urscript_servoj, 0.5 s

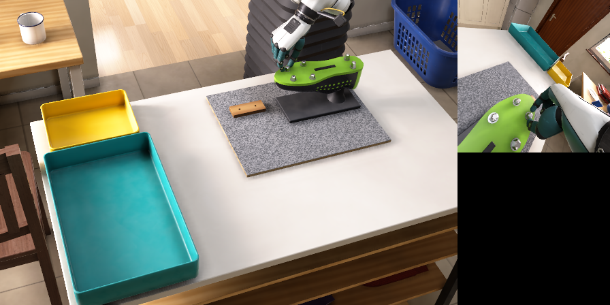R joints 36 11 76 -27 -101 68, 530 -416 1011, -1 0 -100, 15 -99 0, 7, tips 12 31 124, 16 61 125, 7 43 70, -10 40 62, -21 40 56. Torso joints 442. Base. Camera 1707 -1241 2097, -62 34 -71, 45 89 4
servoj([0.6211, 0.1939, 1.3301, -0.4738, -1.7642, 1.1789])
rq_move(237)
set_thumb([0.012, 0.031, 0.124])
set_index([0.016, 0.061, 0.125])
set_middle([0.007, 0.043, 0.070])
set_ring([-0.010, 0.040, 0.062])
set_little([-0.021, 0.040, 0.056])
set_torso([0.442])
set_base([0.000, 0.000, 0.0000])

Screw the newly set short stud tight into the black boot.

servoj([0.3904, 0.4717, 1.6878, 0.2394, -1.4677, 0.3848])
rq_move(225)
set_thumb([0.014, 0.028, 0.125])
set_index([0.015, 0.066, 0.126])
set_middle([0.006, 0.043, 0.073])
set_ring([-0.010, 0.040, 0.065])
set_little([-0.021, 0.040, 0.058])
set_base([0.000, 0.000, -0.0001])
